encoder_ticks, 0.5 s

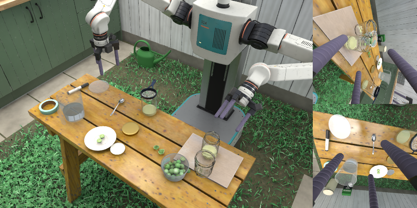R joints 138 41 41 86 96 97 121, 649 -312 973, 0 1 -100, -83 55 0, 105. L joints 140 92 41 138 -113 -59 -23, 581 313 909, 79 -15 -59, 59 -9 81, 112. Torso joints 597. Camera 1377 554 1725, -59 -45 -68, -60 80 -1
3615,2511,2516,3023,3141,3156,3423,105,3637,3092,2510,3618,758,1381,1789,112,597

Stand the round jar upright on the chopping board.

done
